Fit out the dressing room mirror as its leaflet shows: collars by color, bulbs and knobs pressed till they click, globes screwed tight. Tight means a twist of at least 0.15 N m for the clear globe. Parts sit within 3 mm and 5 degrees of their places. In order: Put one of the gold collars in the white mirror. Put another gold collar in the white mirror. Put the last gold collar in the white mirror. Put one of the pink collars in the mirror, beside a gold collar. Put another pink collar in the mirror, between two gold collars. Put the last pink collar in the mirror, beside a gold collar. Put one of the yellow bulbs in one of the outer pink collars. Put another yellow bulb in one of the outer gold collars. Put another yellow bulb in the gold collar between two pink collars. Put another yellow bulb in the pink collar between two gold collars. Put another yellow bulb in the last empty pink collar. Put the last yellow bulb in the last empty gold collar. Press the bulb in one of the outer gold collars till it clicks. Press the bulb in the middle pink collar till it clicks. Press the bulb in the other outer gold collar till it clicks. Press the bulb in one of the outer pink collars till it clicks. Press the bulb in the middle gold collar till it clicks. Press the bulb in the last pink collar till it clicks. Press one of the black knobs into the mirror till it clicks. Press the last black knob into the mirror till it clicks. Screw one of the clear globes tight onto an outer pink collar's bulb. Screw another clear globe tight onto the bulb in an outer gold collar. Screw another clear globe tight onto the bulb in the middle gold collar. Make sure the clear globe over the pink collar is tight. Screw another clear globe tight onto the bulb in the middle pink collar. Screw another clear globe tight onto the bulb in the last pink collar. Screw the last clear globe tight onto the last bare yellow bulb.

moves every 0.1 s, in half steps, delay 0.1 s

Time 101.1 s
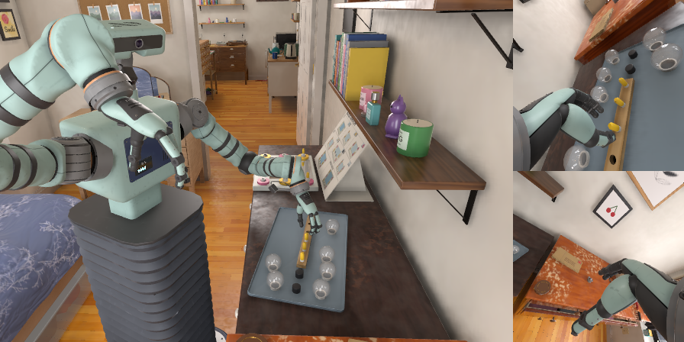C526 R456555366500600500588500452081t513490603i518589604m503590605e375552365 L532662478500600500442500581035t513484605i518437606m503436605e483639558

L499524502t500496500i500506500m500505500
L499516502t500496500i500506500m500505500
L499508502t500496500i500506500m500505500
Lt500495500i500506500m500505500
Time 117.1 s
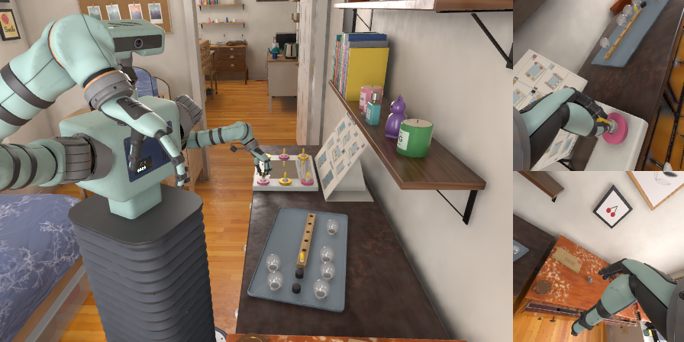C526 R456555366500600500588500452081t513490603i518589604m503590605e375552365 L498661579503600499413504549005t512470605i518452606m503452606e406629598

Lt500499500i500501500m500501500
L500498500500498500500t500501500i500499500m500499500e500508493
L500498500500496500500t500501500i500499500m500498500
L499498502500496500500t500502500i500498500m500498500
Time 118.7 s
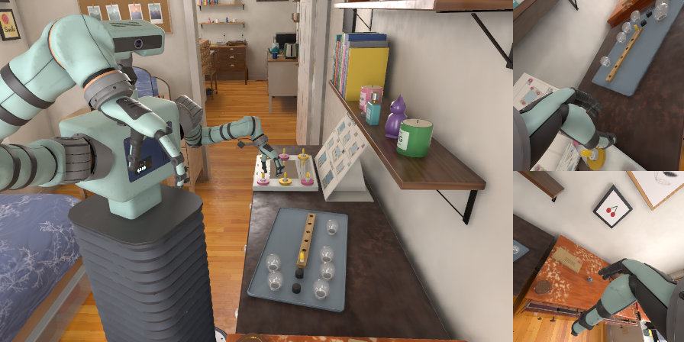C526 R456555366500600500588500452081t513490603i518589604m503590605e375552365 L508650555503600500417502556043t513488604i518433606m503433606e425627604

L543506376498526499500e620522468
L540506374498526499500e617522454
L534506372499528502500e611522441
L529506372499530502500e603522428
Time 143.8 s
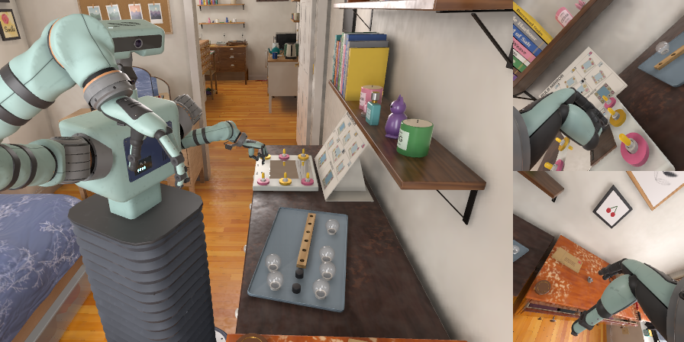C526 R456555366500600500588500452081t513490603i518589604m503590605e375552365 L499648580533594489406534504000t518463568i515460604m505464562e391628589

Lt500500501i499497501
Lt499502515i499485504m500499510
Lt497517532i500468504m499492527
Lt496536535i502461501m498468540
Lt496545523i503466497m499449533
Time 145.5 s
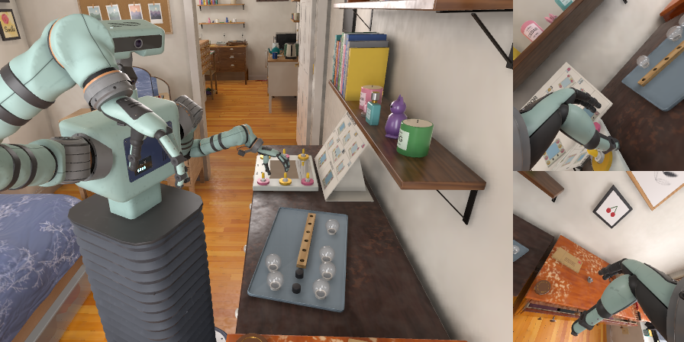C526 R456555366500600500588500452081t513490603i518589604m503590605e375552365 L515649557528595488408530524060t513496605i518424606m503423605e413638592

L559498393507534504500t500498500i500501500m500501500
L554498390507536504500t500495500i500502500m500501500
L549500386508538505500t500501500i500499500e625502475
L541500384508538505500t500497500i500502500m500502500e620500460
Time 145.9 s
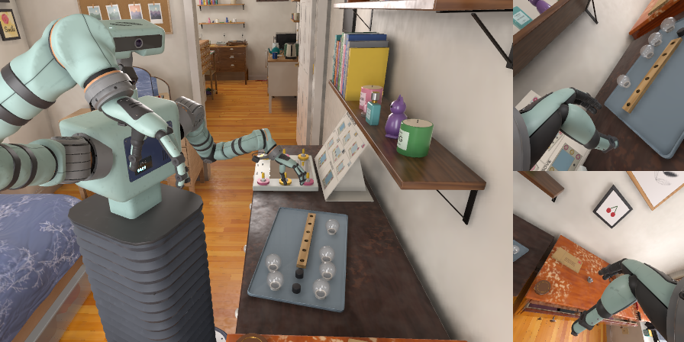C526 R456555366500600500588500452081t513490603i518589604m503590605e375552365 L528650533521597487417524549055t513493605i518426606m503426605e441640592

L535500382507540504500t500502500i500501500m500501500e611496452
L526500381507540504500e603492442
L518500379506540506500e596492431
L510500376507540507500e588490421
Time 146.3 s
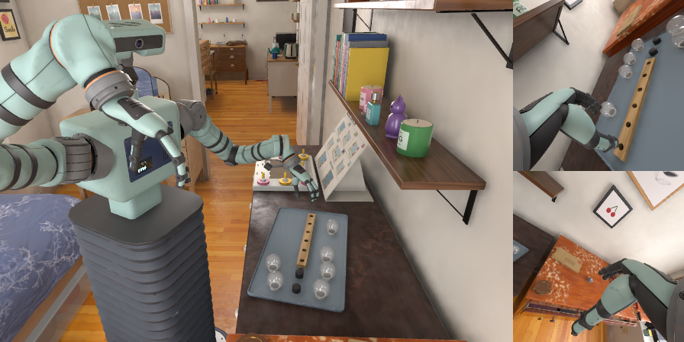C526 R456555366500600500588500452081t513490603i518589604m503590605e375552365 L535651506513599490434517573055t513494605i518427606m503427605e467639581

L498500376508538505500e575490415
L489500377507538504500e562490409
L479500377504538505500e552492407
L470500379504536505500e542490404
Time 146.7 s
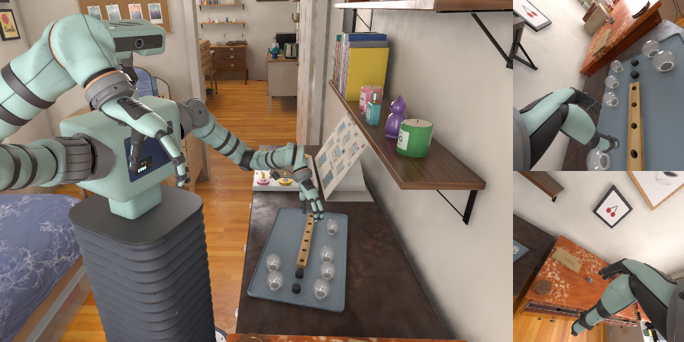C526 R456555366500600500588500452081t513490603i518589604m503590605e375552365 L534652479507600494457508590055t513494605i518427606m503427605e484637563

L463502379506532506500e532490402
L458508380506530506500e522488398
L457520392504528505500e507494407
L463534410503524502500
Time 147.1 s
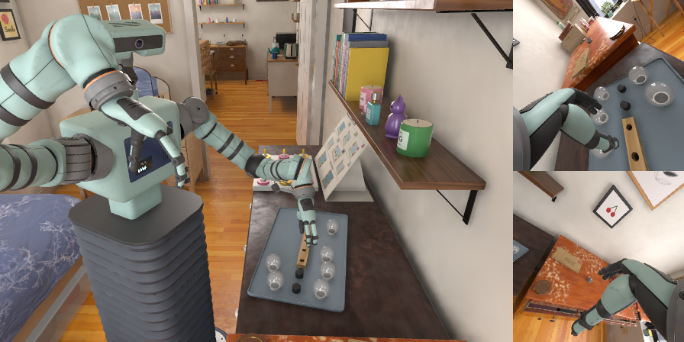C526 R456555366500600500588500452081t513490603i518589604m503590605e375552365 L527654453501600498480502598055t513494605i518427606m503427605e492634541

L471540437502518501500
L483538468499512502500
L493526488
L496510500
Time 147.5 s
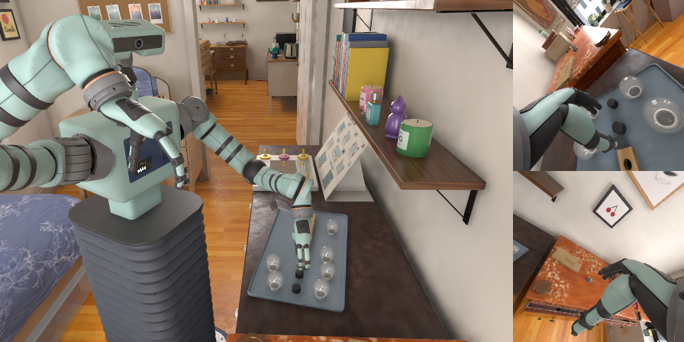C526 R456555365500600500588500452081t513490603i518589604m503590605e375552365 L522662442500600500491500600055t513494605i518427606m503427605e490634529

L496500502
hold
hold
L499512502t500497500i500504500m500505500
L501526503
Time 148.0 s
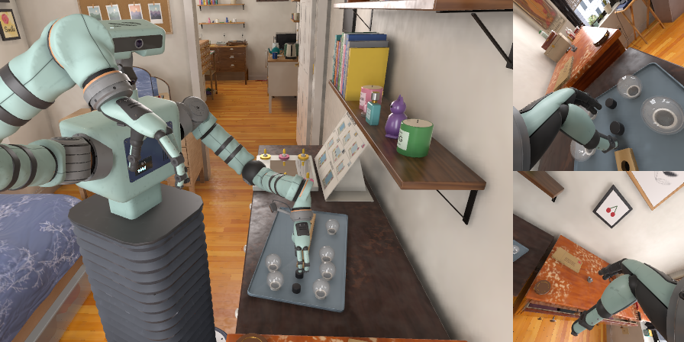C526 R456555366500600500588500452081t513490603i518589604m503590605e375552365 L522664441500600500492500600055t513494605i518427606m503427605e490635528

L501530503m500505500
L498530503t500497500i500504500m500505500
L498524503t500497500i500504500m500505500
L499516502i500505500m500505500
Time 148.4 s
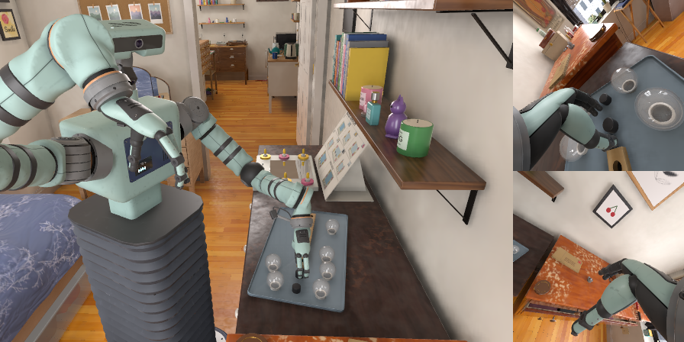C526 R456555366500600500588500452081t513490603i518589604m503590605e375552365 L522670441500600500492500600047t513491605i518431606m503432605e488637528

L499508502t500496500i500505500m500505500
Lt500496500i500506500m500505500
Lt500496500i500506500m500505500
Lt500495500i500506500m500505500
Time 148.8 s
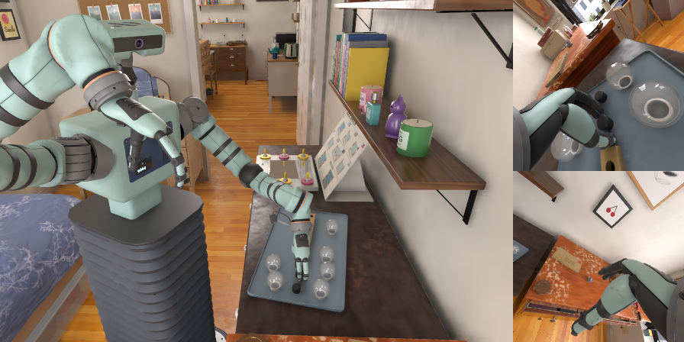C526 R456555366500600500588500452081t513490603i518589604m503590605e375552365 L522673441500600500492500600039t513488605i518436606m504438605e487638528

Lt500495500i500506500m500505500
Lt500494500i500506500m500505500
Lt500494500i500507500m500505500
Lt500494500i500507500m500505500
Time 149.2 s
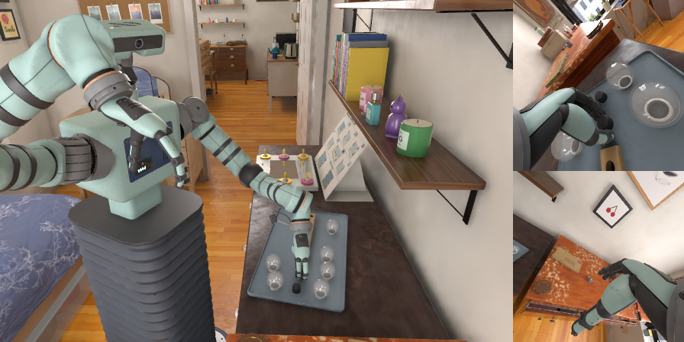C526 R456555366500600500588500452081t513490603i518589604m503590605e375552365 L522673441500600500492500600027t513483605i518443606m504444605e487638528

Lt500494500i500507500m500505500
Lt500499499i500502499m500506499
Lt500495498i500505498m500501499
Lt501490497i499507497m500501498
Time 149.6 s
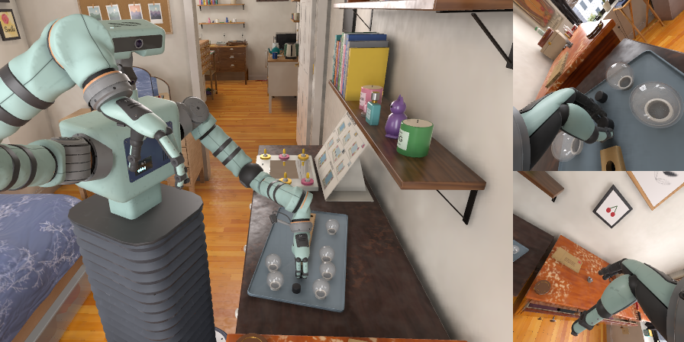C526 R456555366500600500588500452081t513490603i518589604m503590605e375552365 L522673441500600500492500600019t513480605i518449607m503449606e487637528

Lt501486497i499508498m500501499
hold
Lm500503499
Li500509497
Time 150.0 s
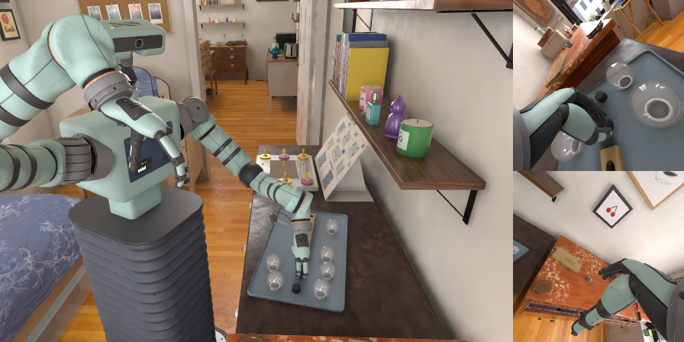C526 R456555366500600500588500452081t513490603i518589604m503590605e375552365 L522673441500600500492500600018t513479604i518449606m503448605e487638528

hold
L500498504
Lt501488497
hold
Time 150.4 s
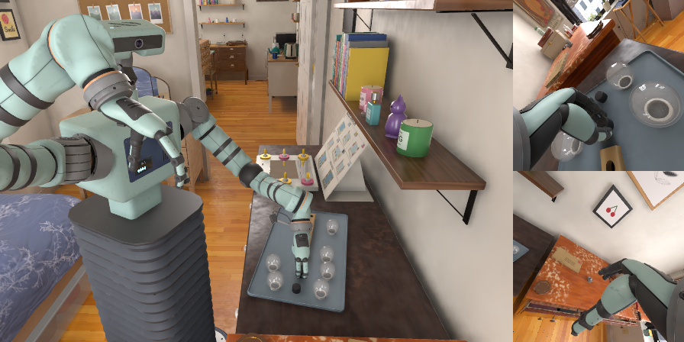C526 R456555366500600500588500452081t513490603i518589604m503590605e375552365 L522673441500600500492500600017t513478605i518449606m503448605e487638528

Lt501487497i499509497
hold
L499486502
L499466502
L499440513500498500500
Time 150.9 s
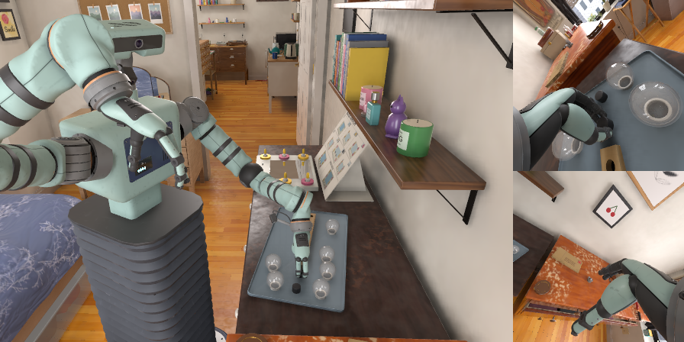C526 R456555366500600500588500452081t513490603i518589604m503590605e375552365 L522672441500600500492500600017t512478605i518449606m503448605e487637528

L498416532500492500500
L499414561500484500500
L498434596500478500500e506500577
L498458622501472503500e490508598
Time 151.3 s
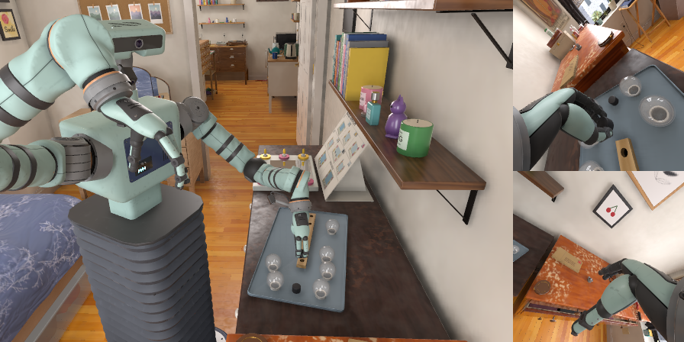C526 R456555365500600500588500452081t513490603i518589604m503590605e375552365 L522657448501600500485501599017t512478605i518449606m503448605e491634535

L499480632501470503500e476508608
L498494634502468501500e465506611
L493498633502464501500e455502611
L491498634502462501500t503487497e446496610
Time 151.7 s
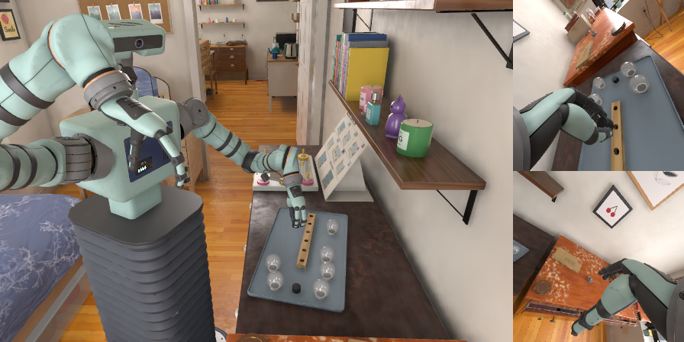C526 R456555366500600500588500452081t513490603i518589604m503590605e375552365 L522651476501600499463501593017t512478605i518449606m503448605e486636559

L491500634502462501500e438490605
L489500633502460501500e428486599
L484498632502460501500e419484590
L480498632502460501500e410482582
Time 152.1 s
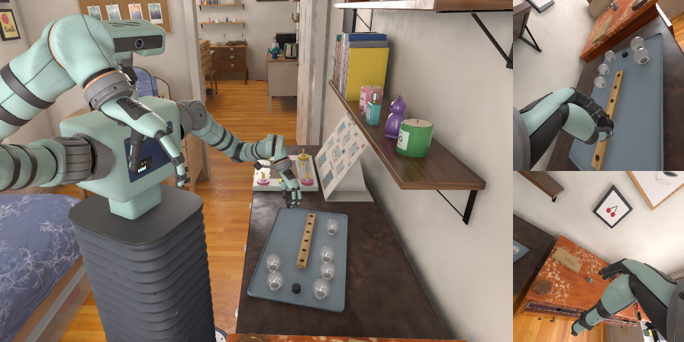C526 R456555366500600500588500452081t513490603i518589604m503590605e375552365 L520651505501600499438501578017t513478605i518449606m503448605e472635582

L479500634502458501500e402482573
L477500633502458501500e396482559
L474500630502458501500e393482546
L471500631502460501500e390484532
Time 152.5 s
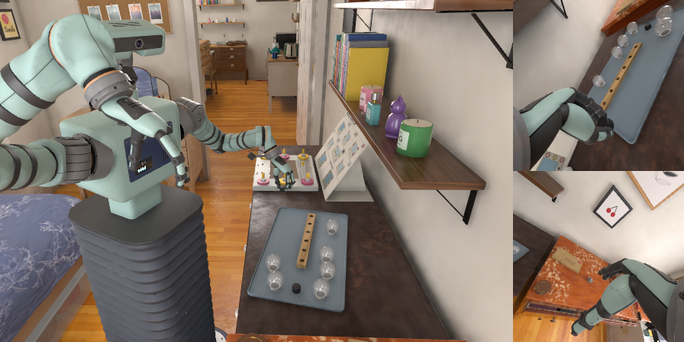C526 R456555366500600500588500452081t513490603i518589604m503590605e375552365 L516651533500600499417501556017t513478605i518449606m503448605e450631599

L468498632503460499500e392484521
L467498631503460499500e395482512
L463500628502464501500e401482503
L461500629502466501500e408482496
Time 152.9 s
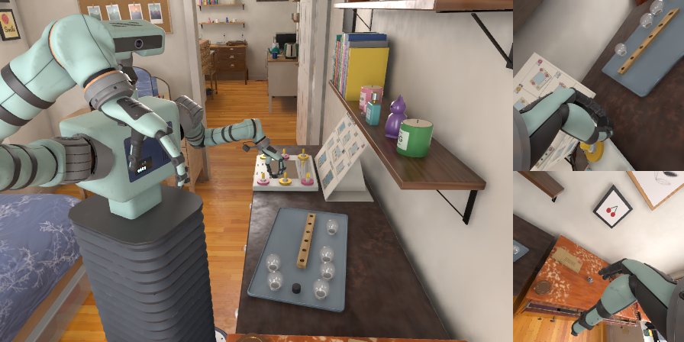C526 R456555366500600500588500452081t513490603i518589604m503590605e375552365 L510651562501600499404501528017t513478605i518449606m503448605e426628604

L459502628503466499500e418482491
L459508623503470499500e430484486
L464518612502474501500e445496482
L471526586502480501500
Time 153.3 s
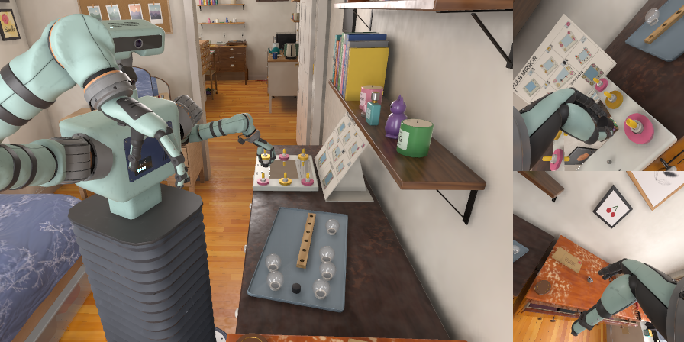C526 R456555366500600500588500452081t513490603i518589604m503590605e375552365 L502652586501600499400501507017t513478605i518449606m503448605e407624602

L481532552502486501500t501488497
L492524523
L497510508
hold
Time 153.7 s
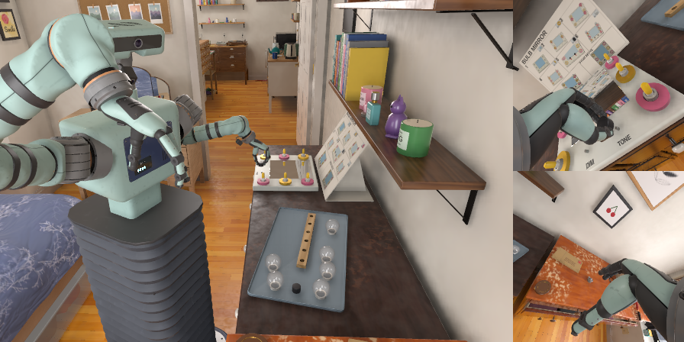C526 R456555366500600500588500452081t513490603i518589604m503590605e375552365 L497659601500600499400500495017t513478605i518449606m503449605e402626599

hold
hold
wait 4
L502510497499500497500
L504524498496500495500
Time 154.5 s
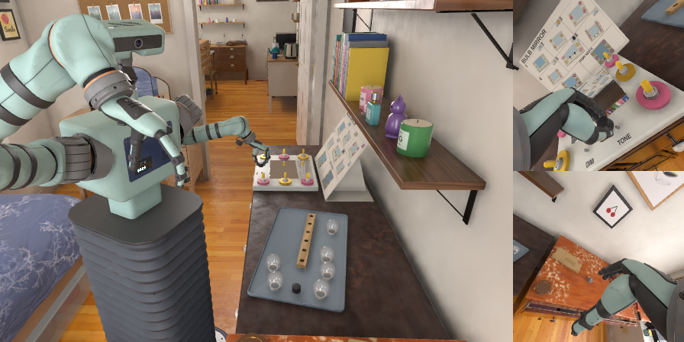C526 R456555366500600500588500452081t513490603i518589604m503590605e375552365 L497659602500600500400500494017t513478605i518449606m503449605e402626598

L503528499
L500524500497500498500
L500520500
L500516500
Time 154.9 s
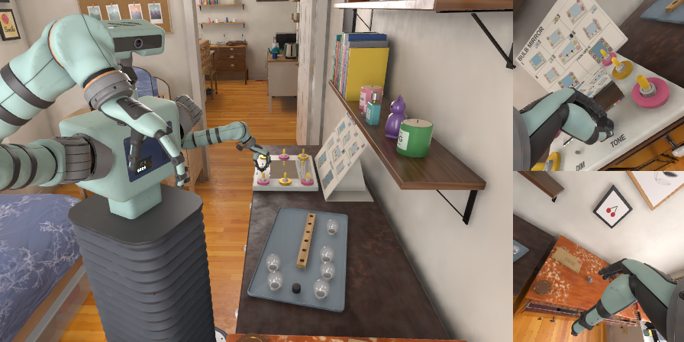C526 R456555366500600500588500452081t513490603i518589604m503590605e375552365 L498664601502600498400502494017t513478605i518449606m503449605e402630595

L498508499
hold
hold
Lt501485496i499512496m501505499
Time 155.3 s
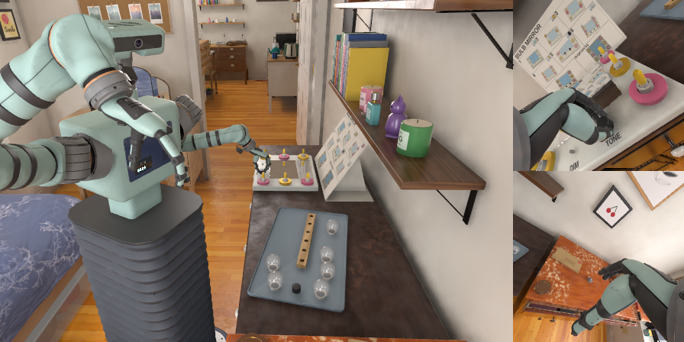C526 R456555366500600500588500452081t513490603i518589604m503590605e375552365 L498667601503600497400503494017t513478605i518449606m503449605e402631594

L500498500t502476492i498517493m501508497
L500502500t503470488i498521490m501510496
L499508502
L499512502t503469487i500521490
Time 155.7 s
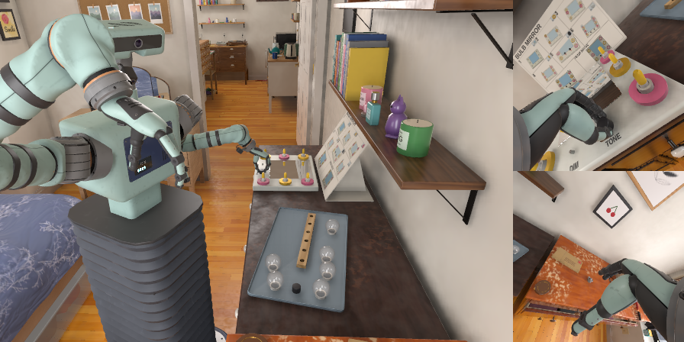C526 R456555366500600500588500452081t513490603i518589604m503590605e375552365 L498667601503600497400503494016t513478605i517450606m504449605e402631594

L499514502
L499516502
L501516503
L500514504
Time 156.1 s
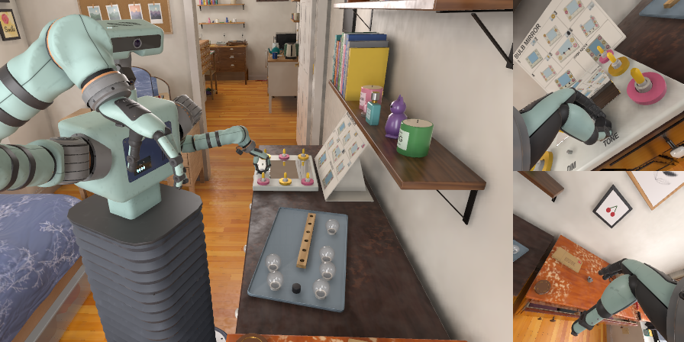C526 R456555366500600500588500452081t513490603i518589604m503590605e375552365 L498669601503600497400503494015t512477604i516451605m504449605e402632593

hold
hold
L500506504t502484496i501510497m500505498e500508493
L500502504t500501500i500501500m500501500
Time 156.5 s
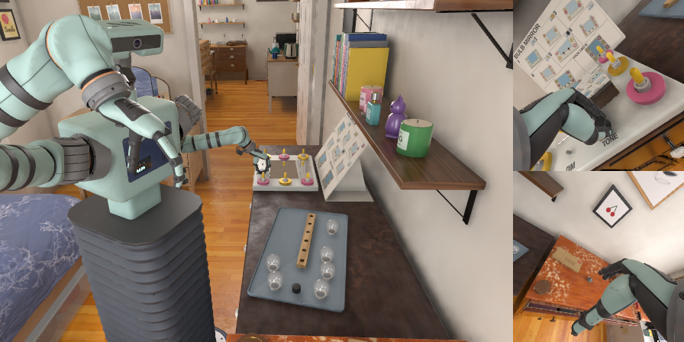C526 R456555365500600500588500452081t513490603i518589604m503590605e375552365 L498669601503600497400503495015t512477604i515451605m504449605e402632593

L500498504i500499500m500499500
L498496503t500501500i499499500m500498500
L498496503500498500500t500501500i499498500m500498500
L498496503500496500500t500501500i499498500m500497500
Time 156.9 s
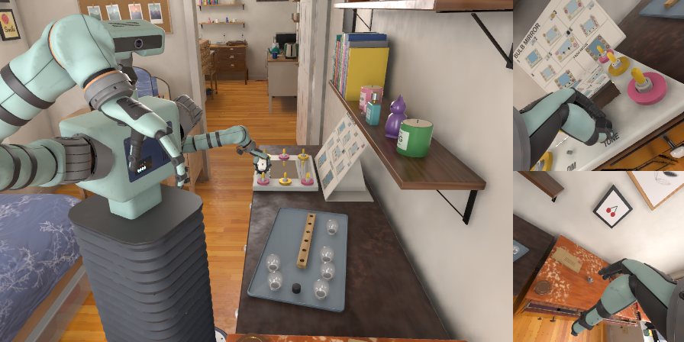C526 R456555366500600500588500452081t513490603i518589604m503590605e375552365 L498668601503600497400503494020t513480605i515448606m504447605e402632593

L498492503t500507499i500489499m500491500
L499488502t500512499i501482498m500489499
L500474500t500515500i502481499m500485500
L502456494t500509500i501487500m500487500
